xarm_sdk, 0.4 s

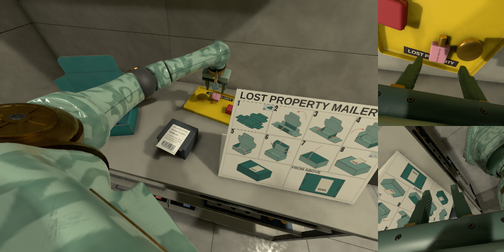R 477 -255 255, -4 37 -93, -99 -12 -1, 35. L 696 383 86, 31 14 -94, -39 92 0, 64. Base. Head 45 50. Camera 187 54 513, 45 45 -77, 71 -71 0
right.set_servo_cartesian([477.4, -254.7, 255.2, -179.5, 22.0, -82.7])
right.set_gripper_position(271)
left.set_servo_cartesian([696.3, 383.5, 86.4, 179.8, 19.8, -156.9])
left.set_gripper_position(492)
base.move(0.0, 0.0, 0.0)
head.move(44.9, 50.0)

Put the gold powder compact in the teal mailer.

right.set_servo_cartesian([477.2, -254.4, 255.4, -179.5, 22.0, -82.7])
left.set_servo_cartesian([679.0, 413.3, 73.1, 180.1, 19.9, -181.6])
left.set_gripper_position(570)
base.move(0.0, 0.1, 0.0)
head.move(44.8, 50.0)
